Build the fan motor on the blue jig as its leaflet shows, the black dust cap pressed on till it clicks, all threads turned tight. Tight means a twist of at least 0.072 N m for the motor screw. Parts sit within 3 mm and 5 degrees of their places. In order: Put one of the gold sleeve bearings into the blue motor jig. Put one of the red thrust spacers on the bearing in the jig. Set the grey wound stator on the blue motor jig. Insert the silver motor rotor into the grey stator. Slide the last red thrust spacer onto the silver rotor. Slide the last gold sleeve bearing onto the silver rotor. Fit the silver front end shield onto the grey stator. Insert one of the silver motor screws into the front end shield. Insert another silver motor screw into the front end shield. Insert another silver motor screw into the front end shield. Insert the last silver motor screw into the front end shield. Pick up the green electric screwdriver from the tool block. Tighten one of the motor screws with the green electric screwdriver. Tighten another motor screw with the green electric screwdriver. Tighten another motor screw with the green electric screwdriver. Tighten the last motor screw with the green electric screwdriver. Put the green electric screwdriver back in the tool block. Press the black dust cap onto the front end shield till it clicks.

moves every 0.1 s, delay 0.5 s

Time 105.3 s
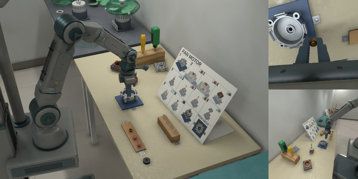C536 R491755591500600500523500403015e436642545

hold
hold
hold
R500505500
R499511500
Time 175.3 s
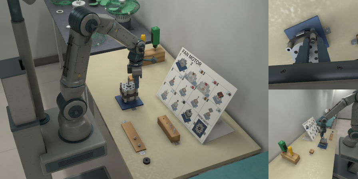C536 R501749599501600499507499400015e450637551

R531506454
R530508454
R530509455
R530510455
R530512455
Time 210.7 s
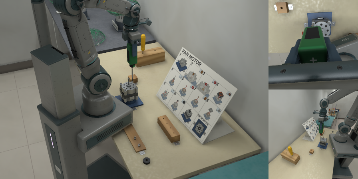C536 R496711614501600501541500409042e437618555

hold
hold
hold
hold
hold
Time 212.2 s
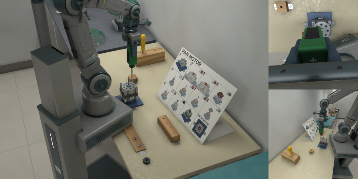C536 R496711614501600501542500409042e437618555

R513494466
R511501471
R507502479
R504501489
hold
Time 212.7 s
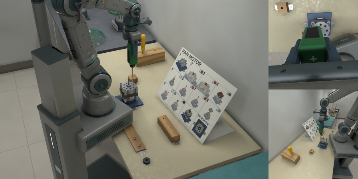C536 R497707612502600502541501409042e435619554

hold
hold
R499501500
R499503500500499499500
R500505500
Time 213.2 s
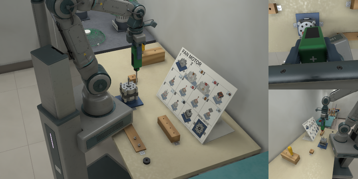C536 R502706600502600501540500409042e431620552

R500506500
R500508500
R500508499
R500509499
R501510500
hold
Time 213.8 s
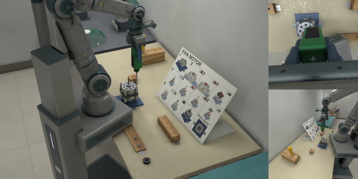C536 R502708599503600501541499409042e430620552

R501510501
hold
hold
R500510498
R499510499499500501500
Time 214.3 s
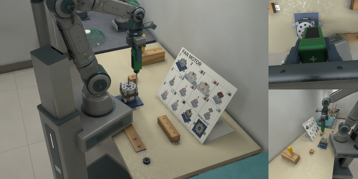C536 R502709599502600500541499409042e432619553

hold
hold
hold
hold
R500510500
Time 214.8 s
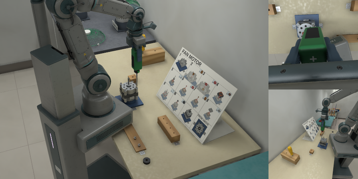C536 R502709599504600500541499409042e431620553

hold
hold
hold
hold
hold
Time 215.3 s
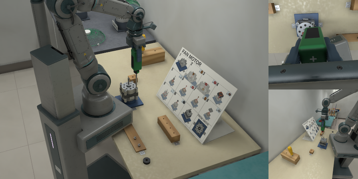C536 R502709599502600500542499409042e432620553

hold
R499509499
hold
R501509500
hold
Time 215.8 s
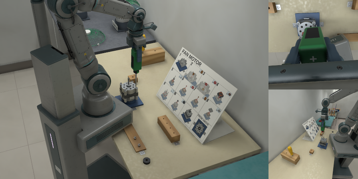C536 R502709600502600502542501409042e432620553

hold
hold
hold
hold
hold
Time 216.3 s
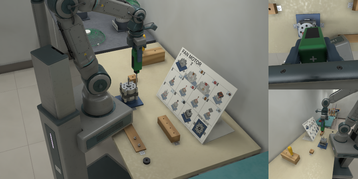C536 R502710600503600502541501409042e431620553

hold
hold
hold
hold
hold
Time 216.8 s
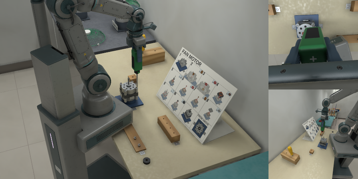C536 R502710599504600501541499409042e431620553

hold
hold
hold
hold
hold
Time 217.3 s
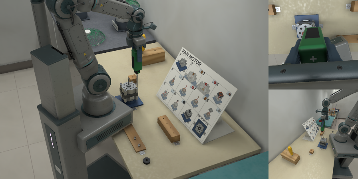C536 R502710599504600501541499409042e431620553

hold
hold
hold
hold
hold
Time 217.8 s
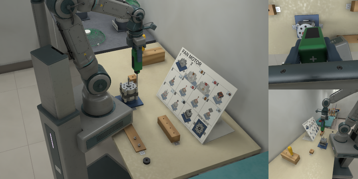C536 R502710599504600501541499409042e431620553

hold
hold
hold
hold
R499506499
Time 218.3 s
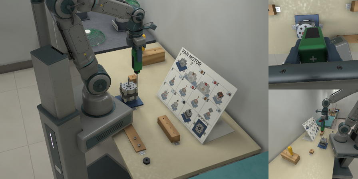C536 R502710599504600501541499409042e431620553

R498502499
R498498500
R499493500
R500489500
R500488499
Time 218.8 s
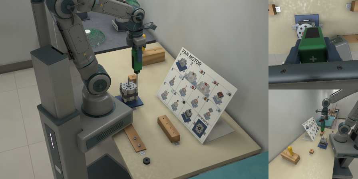C536 R502710599504600501541499409042e431620553

R500492500
R500496500
hold
hold
R500502500500500499500
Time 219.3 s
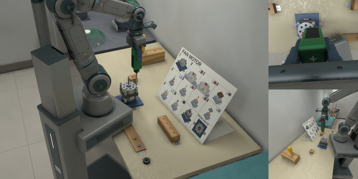C536 R502708599503600501541500409042e431620552

R501505500501499499500
R501507500501499499500
R501507500
R500507500
R500507500
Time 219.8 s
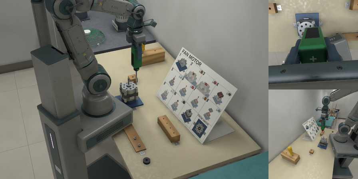C536 R502706599503600501541500409042e430620552

R500506499
R500505499
R500506500
R500507500
hold
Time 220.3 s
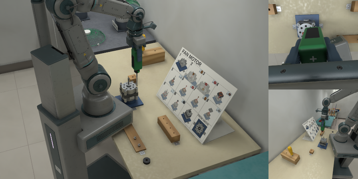C536 R502709599504600502542500409042e430620552

hold
R501505500
hold
R501505500
hold
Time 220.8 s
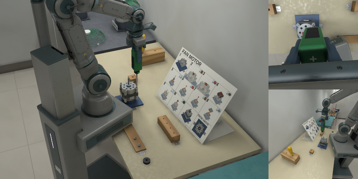C536 R502710599504600502542500409042e431620552

hold
hold
hold
Re506499494
Re511499488
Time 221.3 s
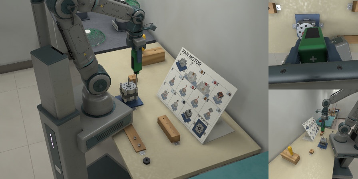C536 R502711599503600502544501410042e431620552

Re513499485
Re512500486
Re512500486
Re512501486
Re513501487
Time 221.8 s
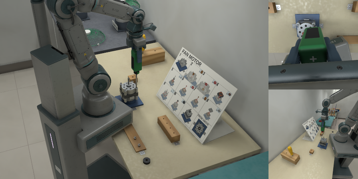C536 R502711599503600502544500410042e432620551

Re513501487
R501505499e514501487
Re514501487
Re515502487
Re515503487
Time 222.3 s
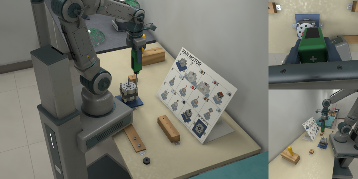C536 R502711599503600502544500410042e438620544

Re516503487
Re517503487
Re515503489
R501502499
R501498499
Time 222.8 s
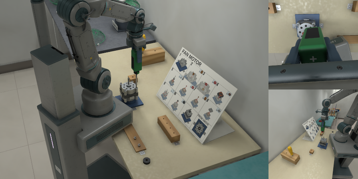C536 R502710599504600502543500410042e445620537

R501495499
R501491499
R501487499
R499484499
R494482497
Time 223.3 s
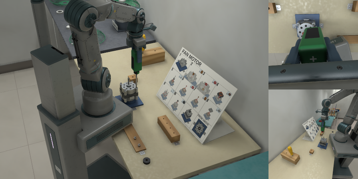C536 R502710599504600502543500410042e452622530

R484482493
R472494488e491513472
R467499486e491516469
R473500488e492514476
R483502493e495509486
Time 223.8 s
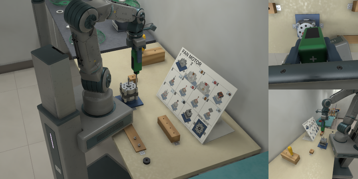C536 R502710599504600503543501410042e451622529

R492501498
hold
hold
hold
R500502501
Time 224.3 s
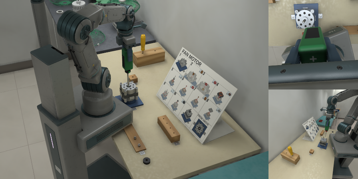C536 R490705594505600502542500409042e446628517

R500504501500499500500
R500506501
R500507501
R500508500
R500508500
R500508500
